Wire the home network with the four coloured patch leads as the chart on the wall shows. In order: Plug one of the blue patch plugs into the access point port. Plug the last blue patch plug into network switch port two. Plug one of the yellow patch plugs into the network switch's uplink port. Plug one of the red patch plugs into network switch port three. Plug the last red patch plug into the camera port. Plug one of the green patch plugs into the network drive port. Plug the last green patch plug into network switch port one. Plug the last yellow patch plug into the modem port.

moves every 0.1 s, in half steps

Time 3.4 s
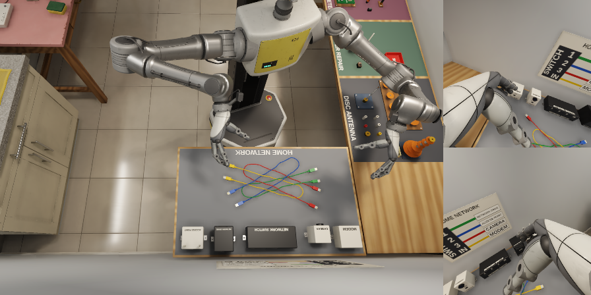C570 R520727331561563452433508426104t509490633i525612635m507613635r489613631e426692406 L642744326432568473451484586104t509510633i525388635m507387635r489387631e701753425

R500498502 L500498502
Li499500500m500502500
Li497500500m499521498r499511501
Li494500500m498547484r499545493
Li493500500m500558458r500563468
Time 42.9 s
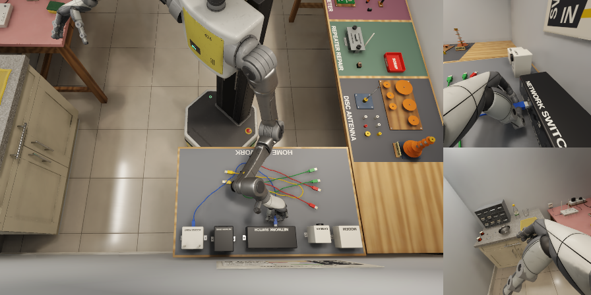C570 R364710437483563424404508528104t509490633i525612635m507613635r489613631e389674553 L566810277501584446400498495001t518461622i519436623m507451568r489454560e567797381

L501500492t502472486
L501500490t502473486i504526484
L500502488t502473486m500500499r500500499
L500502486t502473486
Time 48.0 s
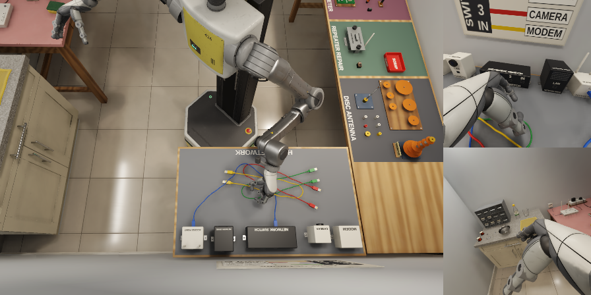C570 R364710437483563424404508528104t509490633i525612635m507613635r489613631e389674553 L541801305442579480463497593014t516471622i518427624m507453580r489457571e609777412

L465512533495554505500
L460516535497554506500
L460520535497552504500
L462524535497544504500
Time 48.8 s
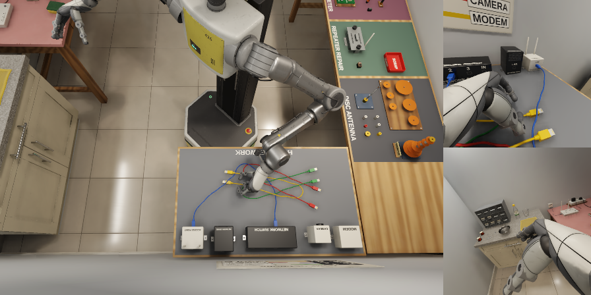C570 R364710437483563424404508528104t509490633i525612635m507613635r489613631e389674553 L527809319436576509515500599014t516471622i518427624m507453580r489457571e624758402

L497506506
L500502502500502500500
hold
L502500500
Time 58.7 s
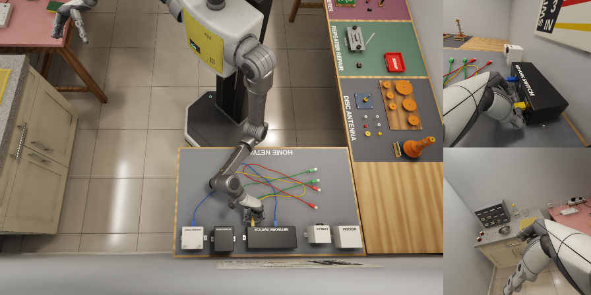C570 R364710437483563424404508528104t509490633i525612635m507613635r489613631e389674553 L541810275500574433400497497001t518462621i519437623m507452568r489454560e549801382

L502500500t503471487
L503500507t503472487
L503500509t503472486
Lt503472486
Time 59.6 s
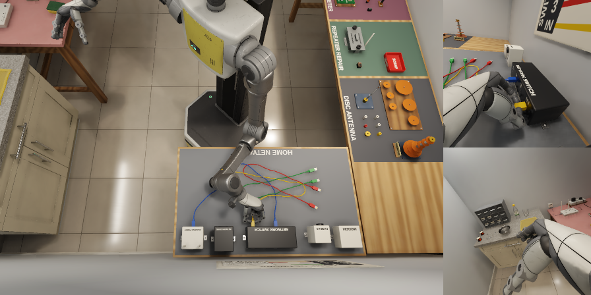C570 R364710437483563424404508528104t509490633i525612635m507613635r489613631e389674553 L541810275500574433400497497001t518461622i519437623m507452568r489454560e549801384

L501500496t503472486
L502502488t503477490i504522487
L502500488t501491497i501509496
Lt500501500i501500500
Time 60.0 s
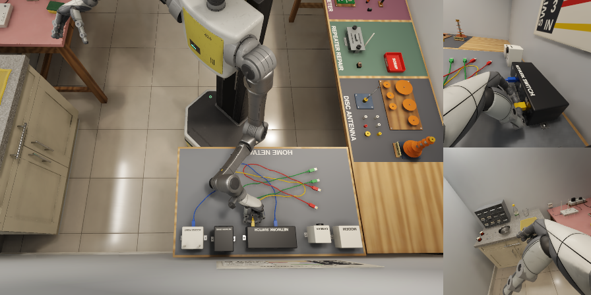C570 R364710437483563424404508528104t509490633i525612635m507613635r489613631e389674553 L541810275500574433400497497001t518461622i519437623m507452568r489454560e549801383

L503502496i501499500
L504502501t500501500i500499500
Li500499500
Lt500502500i500498500
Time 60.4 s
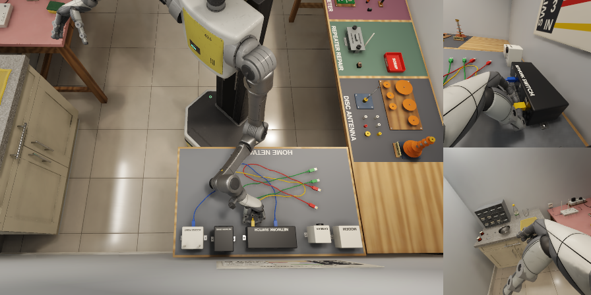C570 R364710437483563424404508528104t509490633i525612635m507613635r489613631e389674553 L542810275500574433400497497004t517464622i519435623m507452568r489454560e549801383

L504498501t500502500i500497500
Lt500502500
hold
L501490506
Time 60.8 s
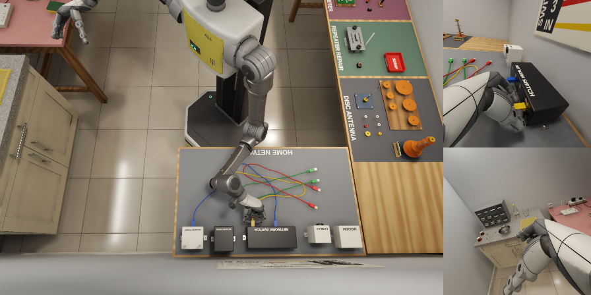C570 R364710437483563424404508528104t509490633i525612635m507613635r489613631e389674553 L542810275500574433400497497007t517466622i519432623m507452568r489454560e549801383

L502480512m500500501r500500501
L509464524500494500500i499500500m500501506r500502505
L521452536500486500500t500502500i499498500m500502508r500501506e496500497
L546454543500472500500t499505500i498495500m500502508r500501506e497500495
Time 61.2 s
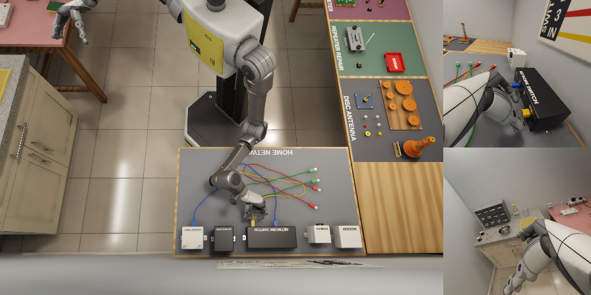C570 R364710437483563424404508528104t509490633i525612635m507613635r489613631e389674553 L544803279503574433400497493007t517466622i519432623m507453573r489455564e549801384

L572464543500458500500t499505500i499495500m500500506r500501506e493498491
L585482537502450500500m500499504r500501505e492496487
L591496530502448498500m500499503e478496485
L589506526502448498500e466498483
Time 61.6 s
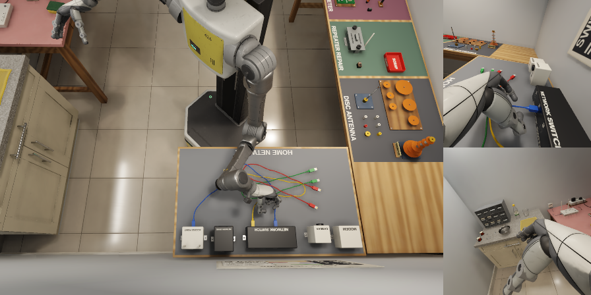C570 R364710437483563424404508528104t509490633i525612635m507613635r489613631e389674553 L561799287524574438408497461015t516471622i518427623m507453579r489456570e547801382

L586508523502446498500r500500501e469494475
L588508521501446496500e465492466
L592510522501446496500e451488462
L593518524500448498500e446486457
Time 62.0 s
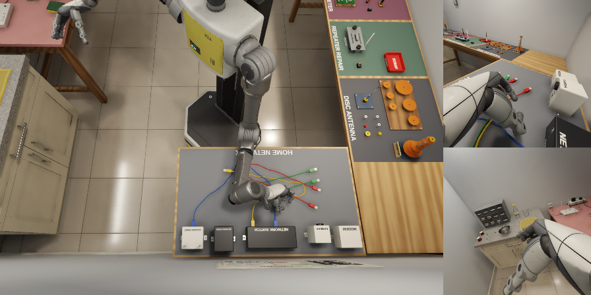C570 R364710437483563424404508528104t509490633i525612635m507613635r489613631e389674553 L581801293546574452429499430015t516471622i518427624m507453580r489456571e539799376

L593524524500450498500e453480452
L584530521502458498500e462480456
L568532516502468498500e483482465
L547526513500482498500e501492482
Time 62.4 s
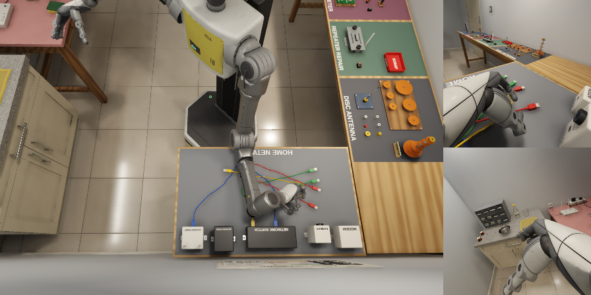C570 R364710437483563424404508528104t509490633i525612635m507613635r489613631e389674553 L598807297559575469453500412015t516471622i518427623m507453580r489456571e532796368

L529516508
L515508506
L508504503
L504502503
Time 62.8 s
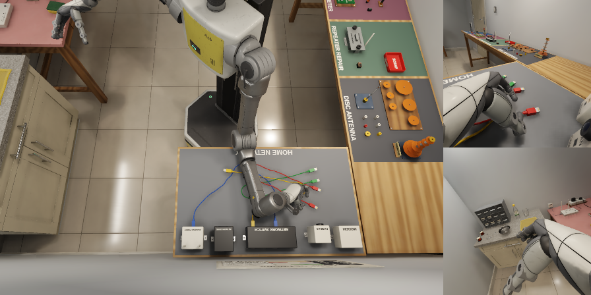C570 R364710437483563424404508528104t509490633i525612635m507613635r489613631e389674553 L602809299560574470455500411015t516471622i518427624m507453580r489456571e533796368

hold
hold
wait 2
L508502499
L515506496
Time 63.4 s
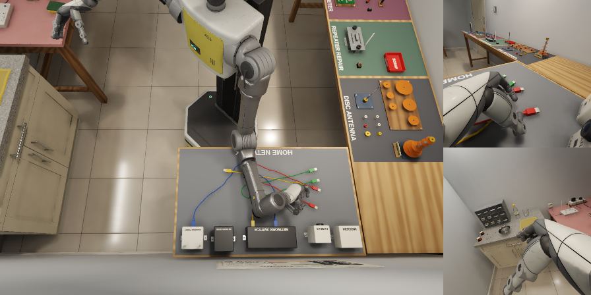C570 R364710437483563424404508528104t509490633i525612635m507613635r489613631e389674553 L603810298560574470455500410015t516471622i518427623m507453580r489456571e534796368

L526512490500502500500
L535518485e508494485
L535524485500502502500e500492484
L528528488t500499500i500502500e502494488
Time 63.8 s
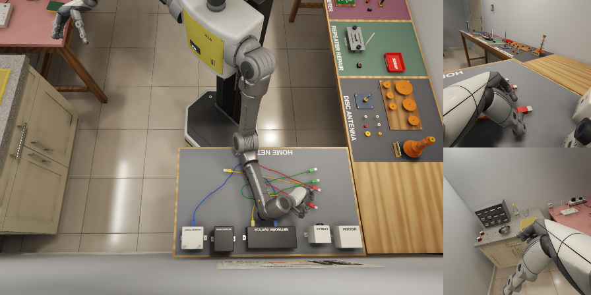C570 R364710437483563424404508528104t509490633i525612635m507613635r489613631e389674553 L610814295559575470454500411015t516471622i518427623m507453580r489456571e535795365

L519524493500502500500t501495500i501505500e505498495
L510516498
Lt501495500i501505500
Lt501495500i500505500
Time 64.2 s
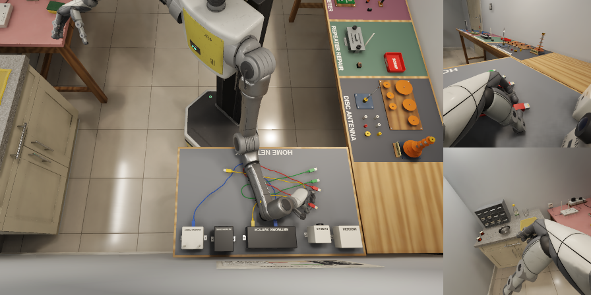C570 R364710437483563424404508528104t509490633i525612635m507613635r489613631e389675553 L612817295559574469454500411007t517466622i519433624m507453580r489456571e536795364

L500500500i500505500
Lt501495500i500505500
Lt500499500i500502500
Lt501496499i501505498m500500499r500500499
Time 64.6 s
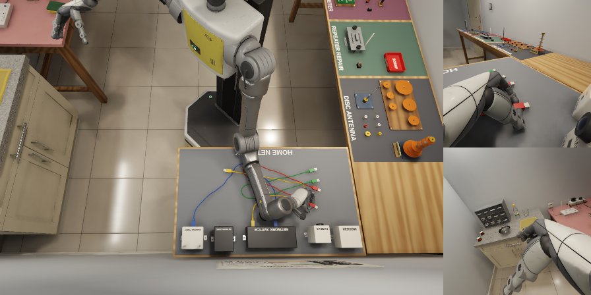C570 R364710437483563424404508528104t509490633i525612635m507613635r489613631e389675553 L612817295559575469454500411003t517463622i518435624m507453580r489456571e536794364

Lt501491497i502510496m500500497r500500497
Lt501487496i502513494m500500496
Lt501488496r500500497
Lt501488496m500500497r500500497
Lt501488496m500500497r500500497
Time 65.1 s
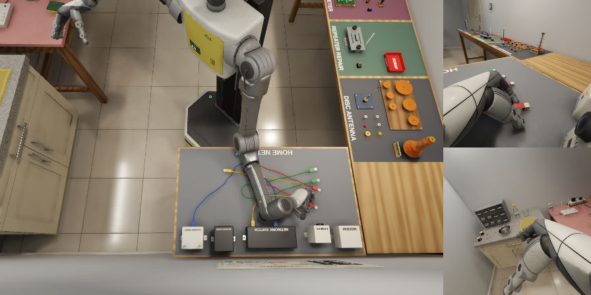C570 R364710437483563424404508528104t509490633i525612635m507613635r489613631e389675553 L612817294559574469454500411001t518462622i519437624m507453575r489456567e536794364

Lt501488496m500500497r500500497
L502498502t501488496m500500497r500499497
L500488502t501488496m500500497r500499497
L496476501500504500500t501488496m500500497r500499497
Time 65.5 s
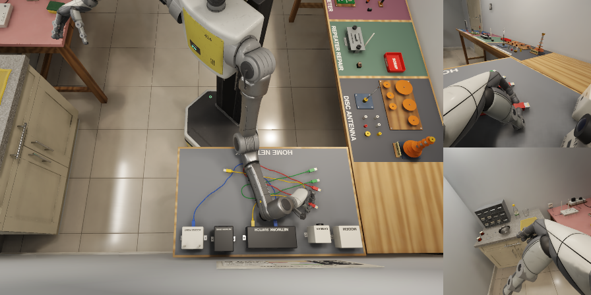C570 R364710437483563424404508528104t509490633i525612635m507613635r489613631e389675553 L611816295559575469453500412001t518462622i519437624m507453571r489455563e536795364

L488456502500512502500t501488496m500500497r500499497
L477442503500520502500t501488495m500499497
L455434505500530500500t501488495r500499499
L432438506500540500500t501488496m500499499
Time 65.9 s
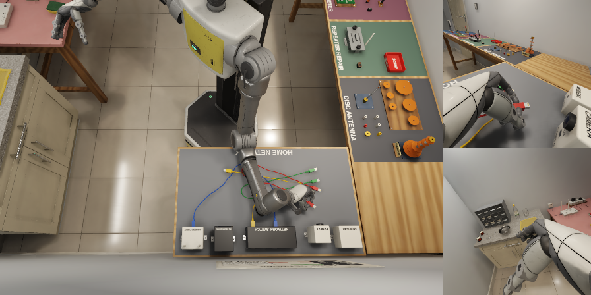C570 R364710437483563424404508528104t509490633i525612635m507613635r489613631e389674553 L604804295552575459438499421001t518462622i519437624m507452568r489454561e533796368

L414456507500546500500t501488496
L404478506500550500500
L402494506500550500500e468520580
L404498504498550502500e494518580
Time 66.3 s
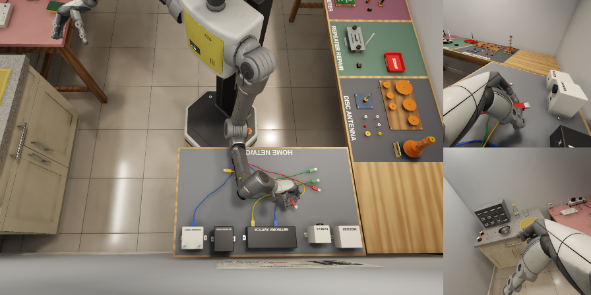C570 R364710437483563424404508528104t509490633i525612635m507613635r489613631e389674553 L582799295534575443414499448001t518462622i519437624m507452568r489454561e525800383

L405500502498550502500e531520579
L403504500500550502500e558518569
L407518488500550502500e563512550
L415530473500546502500e569508528
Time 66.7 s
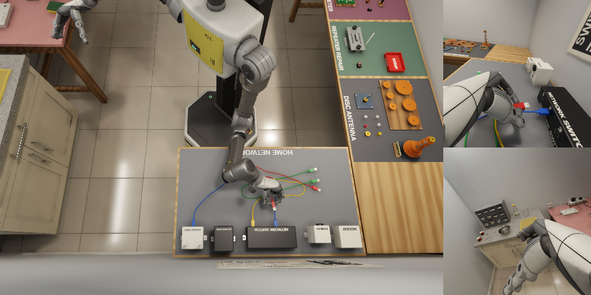C570 R364710437483563424404508528104t509490633i525612635m507613635r489613631e389674553 L561801293511575435402499482001t518462622i519437624m507452568r489454561e534804397

L441540461500536502500e579502502
L470544455502526502500e581496486
L493534465e562494481
L503522478500506502500e539494484
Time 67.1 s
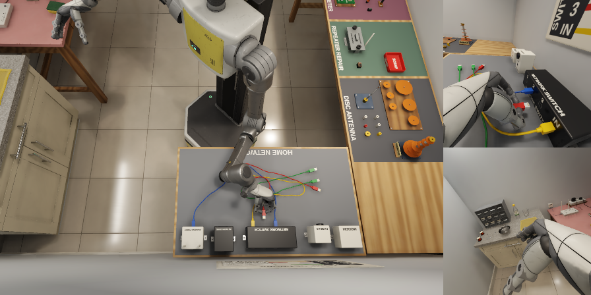C570 R364710437483563424404508528104t509490633i525612635m507613635r489613631e389674553 L554809285501575434400498497001t518462622i519437624m507452568r489454561e548804396

L504510488500502502500e526496488
L503504494t501488496e524496489
Lt501488496e522496491
Lt501488496e519496493
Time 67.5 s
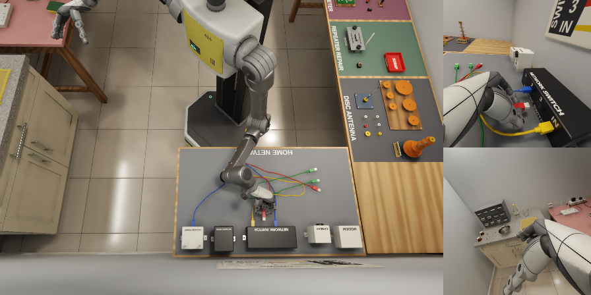C570 R364710437483563424404508528104t509490633i525612635m507613635r489613631e389674553 L554810284500575434400498497001t518462622i519437624m507452568r489454561e553803394

Lt501488495
Lt501488495
Lt501488496
Lt501488496
Lt501488496
Lt501488496
L500500498t501488496
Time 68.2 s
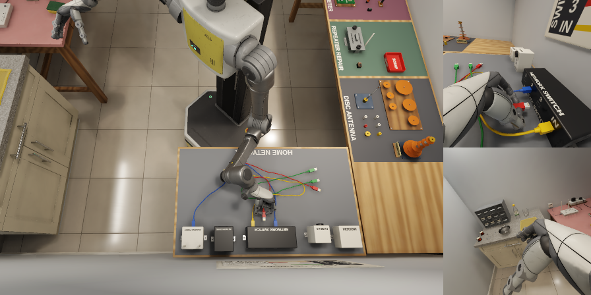C570 R364710437483563424404508528104t509490633i525612635m507613635r489613631e389674553 L554810284500575434400498497001t518462622i519437624m507452568r489454561e555803394

L500500488498498500500t501488496
L501498480t501488495
L501498478498498500500t501488495
L501500480t501488496
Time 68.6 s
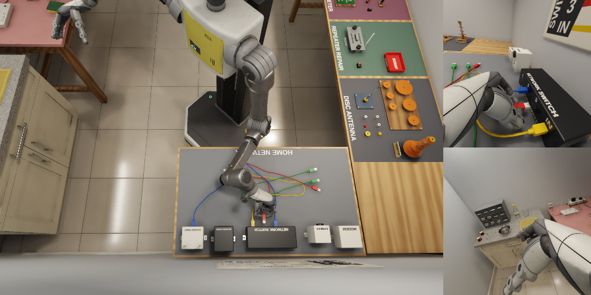C570 R364710437483563424404508528104t509490633i525612635m507613635r489613631e389674553 L554810280501574433400498496001t518462622i519437624m507452568r489454561e554802390

L502498484t501488496
L502498488t501488496
L501500492t501488496
L501500494t501488496
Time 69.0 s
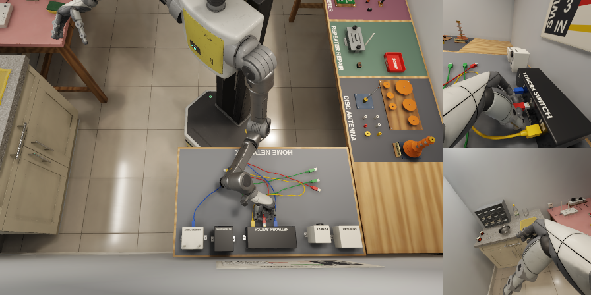C570 R364710437483563424404508528104t509490633i525612635m507613635r489613631e389674553 L554810277501574433400498496001t518462622i519437624m507452568r489454561e553802388

L501500494t501488496
L501500492t501488496
Lt501488496
Lt501488496
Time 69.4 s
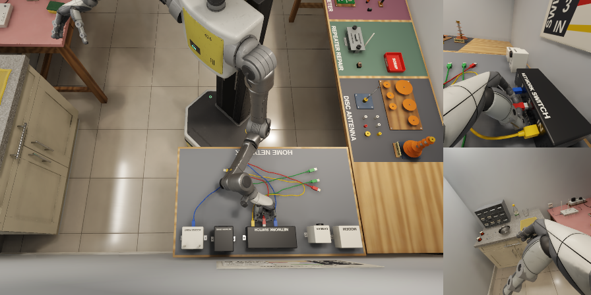C570 R364710437483563424404508528104t509490633i525612635m507613635r489613631e389674553 L554810277501574433400498496001t518462622i519437624m507452568r489454561e553802387

L503502496t501488496
Lt501488496
Lt501485495i503514493
Lt503477490i505522487m500500501
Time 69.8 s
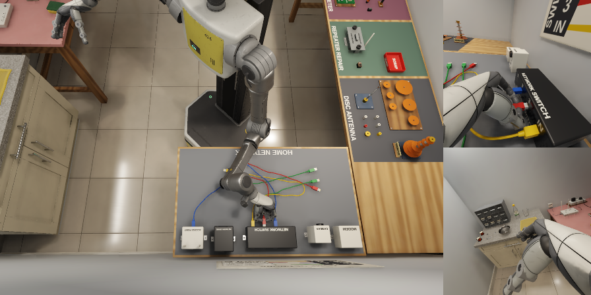C570 R364710437483563424404508528104t509490633i525612635m507613635r489613631e389674553 L554810277501574433400498496001t518462622i519437623m507452568r489454561e553802387

L501502494t503472486i506526483
L501502490t503472486
L502502486t503472486m500500499
L502502484t503472486
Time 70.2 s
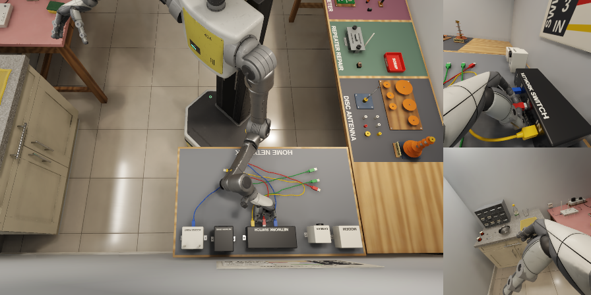C570 R364710437483563424404508528104t509490633i525612635m507613635r489613631e389674553 L554810276501574433400498496001t518462622i519438623m507452568r489454561e553801386

L500502484t503472486
L501504480t503472487e503494482
L502504476t503472487
L500504476t503472487
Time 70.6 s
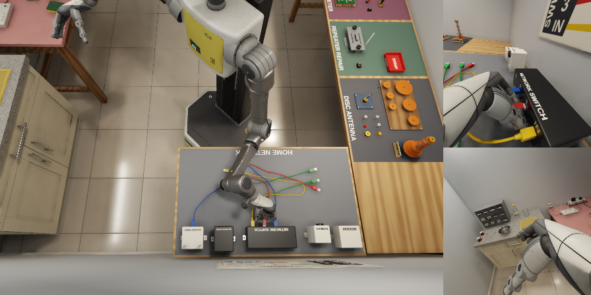C570 R364710437483563424404508528104t509490633i525612635m507613635r489613631e389674553 L554810274501574433400498496001t518462622i519438623m507452567r489454561e554801385

L499506480t503472487
Lt503472486
Lt503472486
L500504490500498500500t503472486
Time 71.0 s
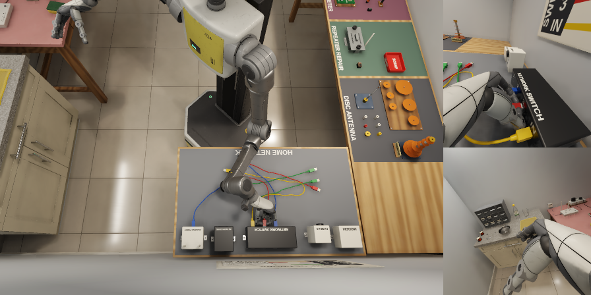C570 R364710437483563424404508528104t509490633i525612635m507613635r489613631e389674553 L554810273501574433400498496001t518462622i519438623m507452567r489454561e553801384

Lt503472486
Lt503472486
L500504490500500500500t503472486
L501504492t502485494i503514493
L502500498t500500501i500501500
L502500502t500501500i500499500
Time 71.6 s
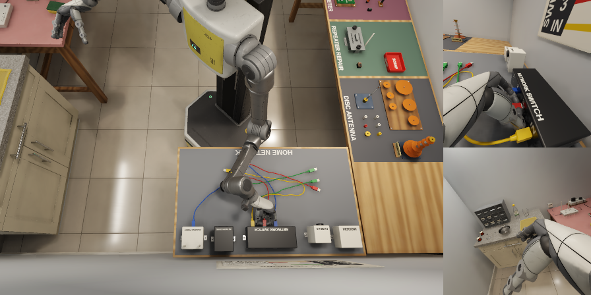C570 R364710437483563424404508528104t509490633i525612635m507613635r489613631e389674553 L554810273501574433400498496001t518462622i520437623m507452567r489454561e553801384

Li499499500
Lt500501500
Lt500502500i500499500
Lt499505500i499497500
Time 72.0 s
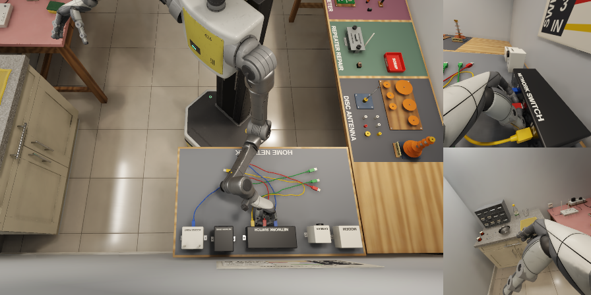C570 R364710437483563424404508528104t509490633i525612635m507613635r489613631e389674553 L554810273501574433400498496003t517463622i519436623m507452567r489454561e553801384

Li499496500
Lt499506500i500498500
Lt499506500
L499500510t499507500
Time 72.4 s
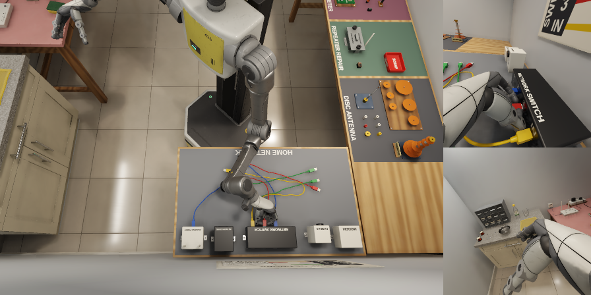C570 R364710437483563424404508528104t509490633i525612635m507613635r489613631e389674553 L555810273501574433400498496005t517464622i518433623m507452567r489454561e553801384

L498502524
L499504534t499507500
L497506534t499508500
L498504524t499504500m500500501r500500501
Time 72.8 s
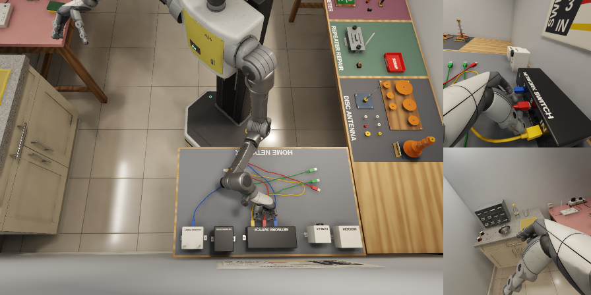C570 R364710437483563424404508528104t509490633i525612635m507613635r489613631e389674553 L554811278501574433400498496011t516469622i519433623m507452567r489454561e553802389

Lt500500501m500501503r500501503
Lt500498501i499499500m500501506r500502505
L502500500t500500501i500501501m499501512r500502510
Lt500497500i500504500
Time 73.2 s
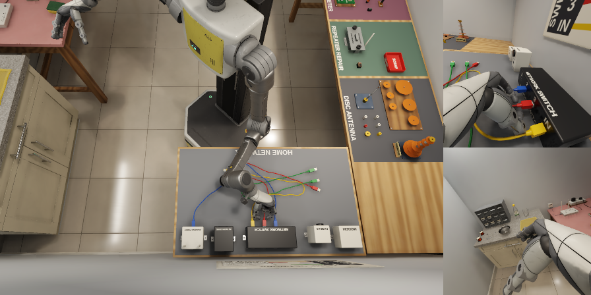C570 R364710437483563424404508528104t509490633i525612635m507613635r489613631e389674553 L554811280501574433400498496010t516469622i518432624m507453574r489456566e553802390

Lt501495500m500500506
Li501506500r500500501
Lt501495500i501505500
Lt501495500i501505500
